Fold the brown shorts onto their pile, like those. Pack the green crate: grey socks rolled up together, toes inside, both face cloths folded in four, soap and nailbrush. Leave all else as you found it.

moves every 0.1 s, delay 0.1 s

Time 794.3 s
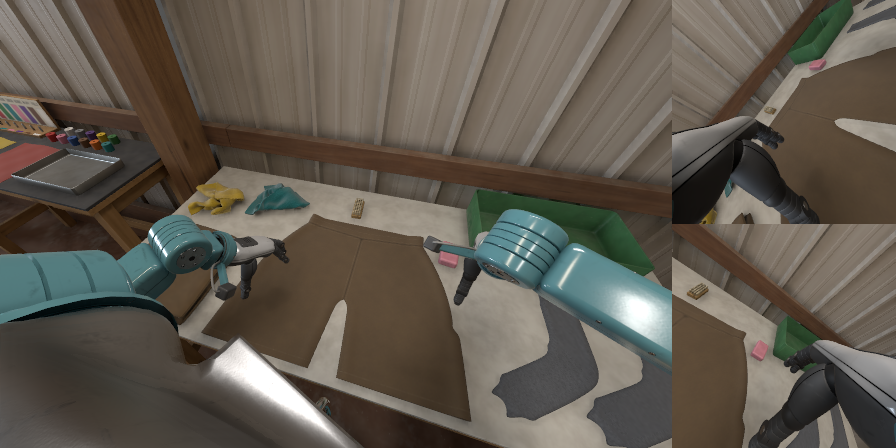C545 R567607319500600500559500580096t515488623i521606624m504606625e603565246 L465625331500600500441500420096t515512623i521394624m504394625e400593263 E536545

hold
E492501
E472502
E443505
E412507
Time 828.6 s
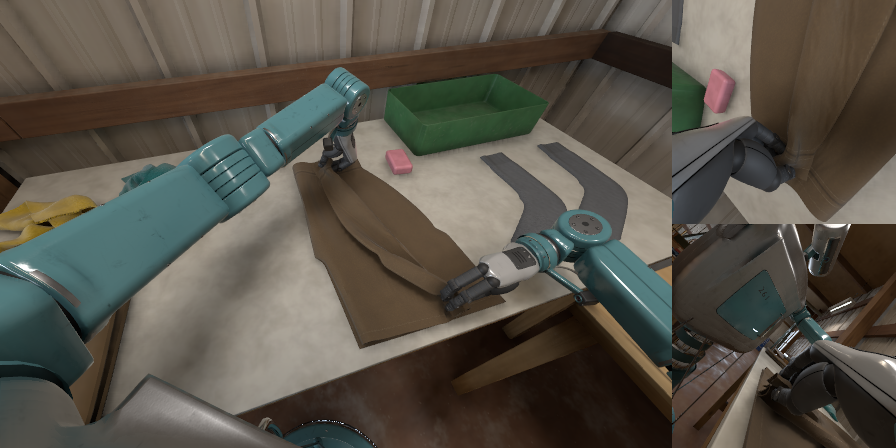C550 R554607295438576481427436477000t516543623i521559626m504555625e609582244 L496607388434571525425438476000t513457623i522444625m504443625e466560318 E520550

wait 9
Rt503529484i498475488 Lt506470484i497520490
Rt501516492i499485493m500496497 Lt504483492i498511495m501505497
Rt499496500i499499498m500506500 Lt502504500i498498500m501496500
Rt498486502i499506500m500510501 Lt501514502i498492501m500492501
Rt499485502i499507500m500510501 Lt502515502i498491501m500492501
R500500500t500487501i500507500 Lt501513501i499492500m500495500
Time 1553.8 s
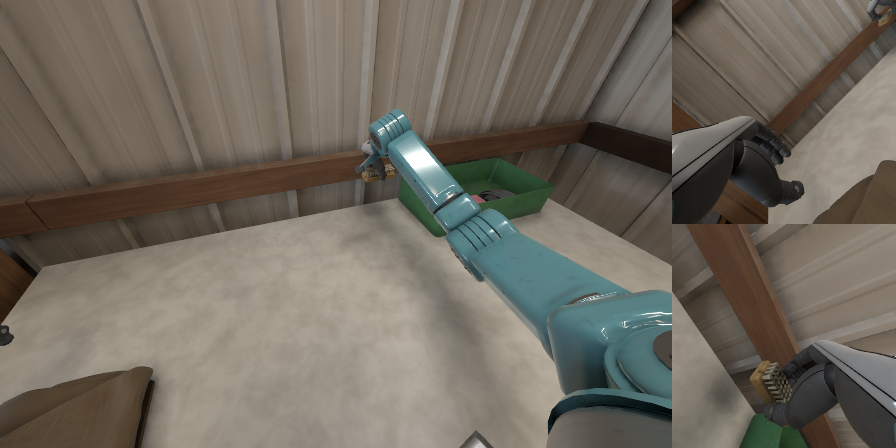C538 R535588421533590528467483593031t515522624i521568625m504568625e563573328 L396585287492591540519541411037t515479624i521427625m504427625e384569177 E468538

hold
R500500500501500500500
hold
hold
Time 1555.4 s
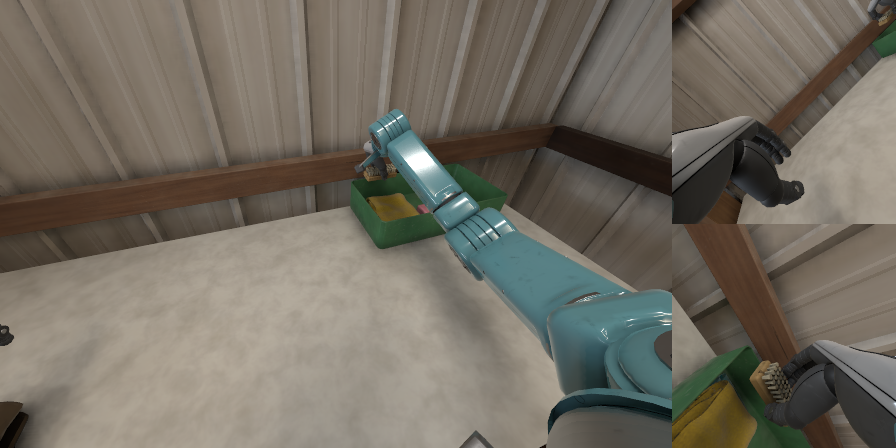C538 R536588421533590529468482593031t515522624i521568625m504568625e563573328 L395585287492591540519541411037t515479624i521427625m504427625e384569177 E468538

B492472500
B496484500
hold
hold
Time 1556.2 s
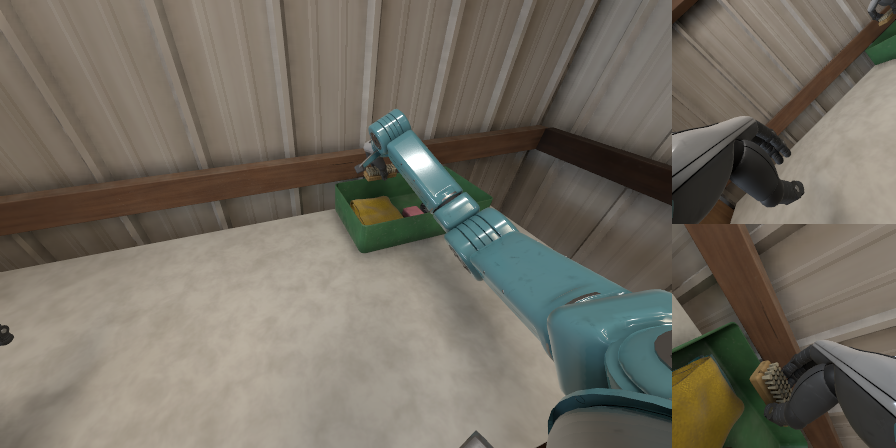C538 R536588421533590529468482593031t515522624i521568625m504568625e563573328 L395585287492591540519541411037t515479624i521427625m504427625e384569177 E468538

B499495500
B499494500
B498493500
B498492500
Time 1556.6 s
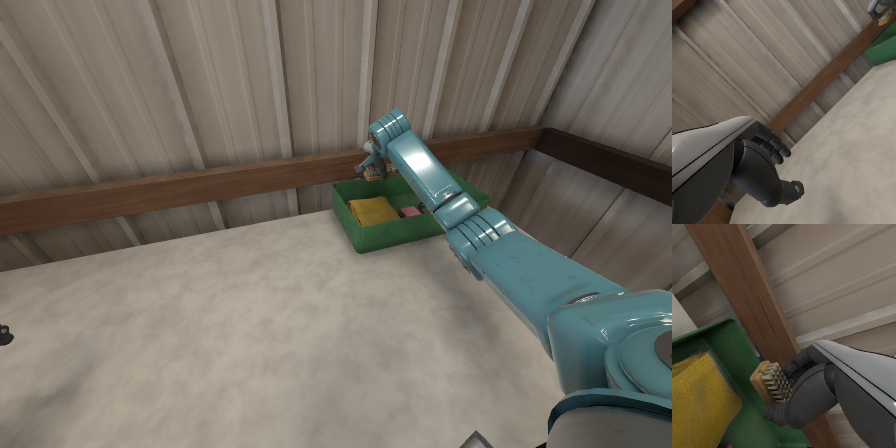C538 R536588421533590529468482593031t515522624i521568625m504568625e563573328 L396585287492591540519541411037t515479624i521427625m504427625e384569177 E468538

B498492500
B497492500
B497491500
B497491500
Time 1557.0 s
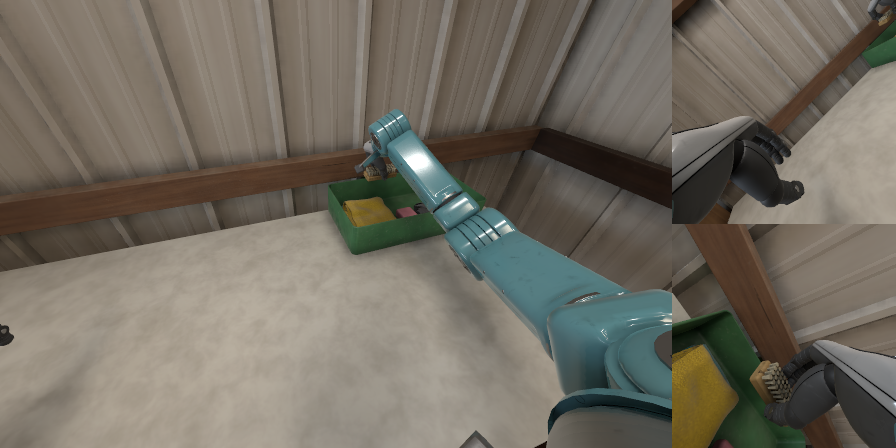C538 R536587421533590529468482593031t515522624i521568625m504568625e563573328 L396585287492591540519541411037t515479624i521427625m504427625e384569177 E468538

B498490500
B498490500
B497490500
B497490500
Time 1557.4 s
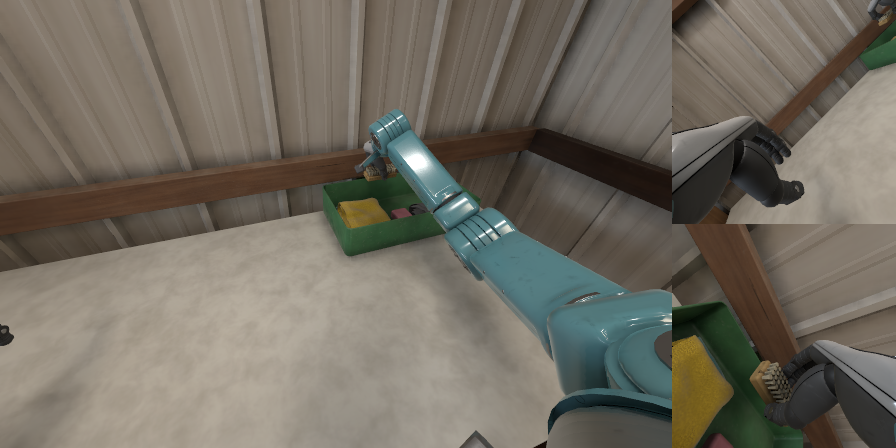C538 R536588421533590529468482593031t515522624i521568625m504568625e563573327 L396585287492591540519541411037t515479624i521427625m504427625e384569177 E468538

B497490500
B497490500
B497490500
B497490500
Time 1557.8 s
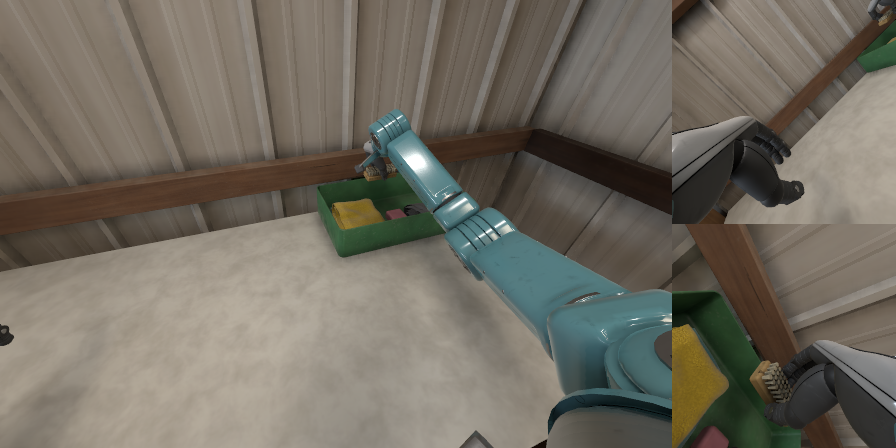C538 R536588421533590529468482593031t515522624i521568625m504568625e563573328 L396585287492591540519541411037t515479624i521427625m504427625e384569177 E468538

B497490500
B498490500
B498491500
B498492500
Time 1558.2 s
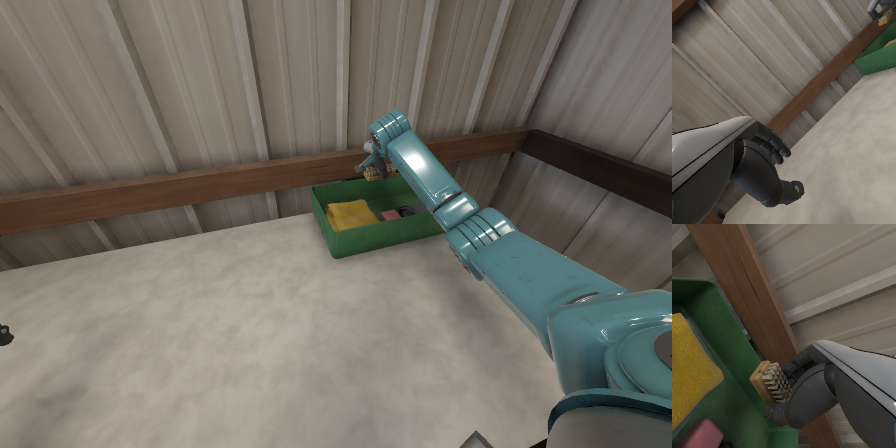C538 R536588421533590529468482593031t515522624i521568625m504568625e563573328 L396585287492591540519541411037t515479624i521427625m504427625e384569177 E468538

B497492501
B498493501
B498494500
B498494499
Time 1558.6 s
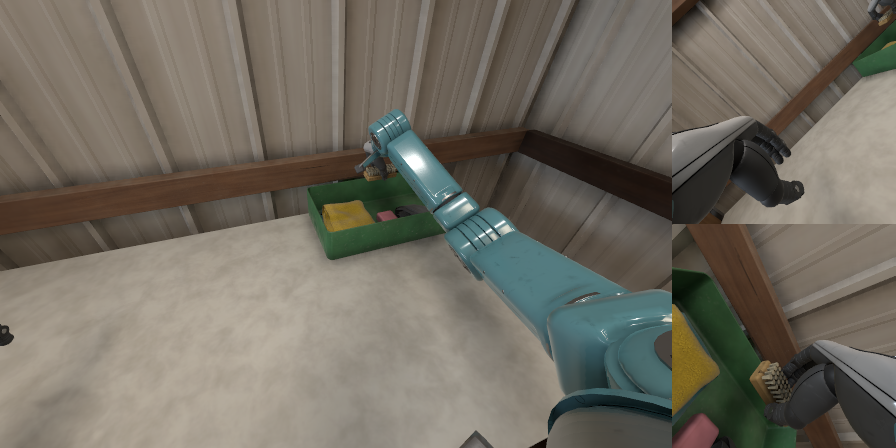C538 R536588421533590529468482593031t515522624i521568625m504568625e563573328 L396585287492591540519541411037t515479624i521427625m504427625e384569177 E468538

B499495500
B499496500
B499497500
B499497500
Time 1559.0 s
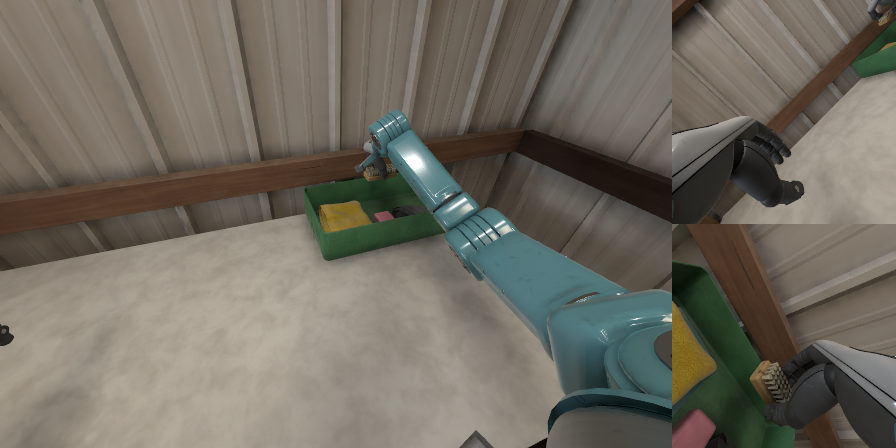C538 R536588421533590529468482593031t515522624i521568625m504568625e563573328 L396585287492591540519541411037t515479624i521427625m504427625e384569177 E468538

hold
hold
hold
hold
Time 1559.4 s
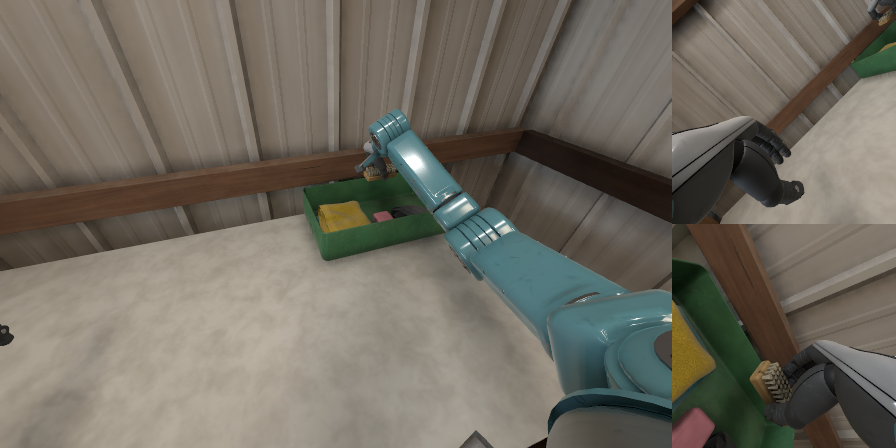C538 R536588421533590529468482593031t515522624i521568625m504568625e563573328 L396585287492591540519541411037t515479624i521427625m504427625e384569177 E468538

hold
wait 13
R501502502
R502504504
R505507507
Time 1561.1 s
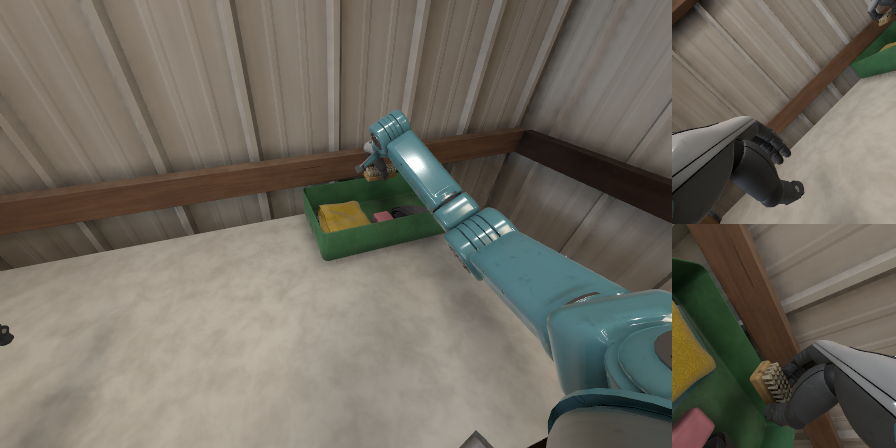C538 R536588422533590529468482593031t515522624i521568625m504568625e563573328 L396585287492591540519541411037t515479624i521427625m504427625e384569177 E468538

R507510510
R509514513500501500500
R509517514
R508518514
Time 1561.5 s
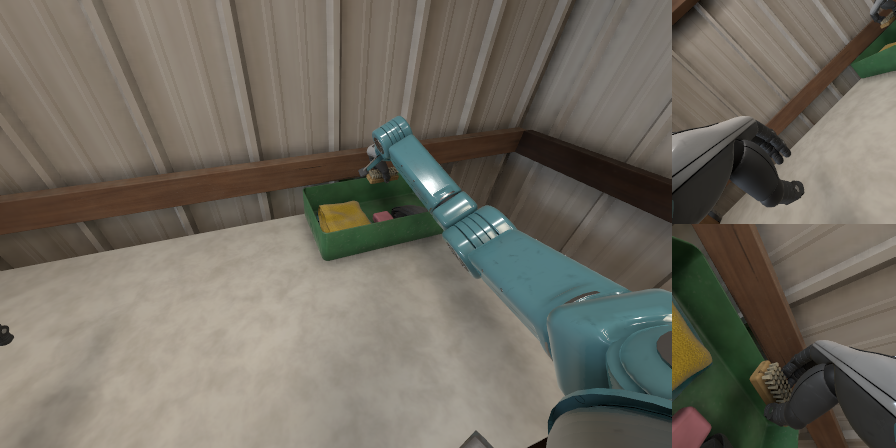C538 R540594427533590528469482593031t515522624i521568625m504568625e562572328 L396585287492591540519541411037t515479624i521427625m504427625e384569177 E468538

R507519513501500500500
R505522509
R503524506
R501524504
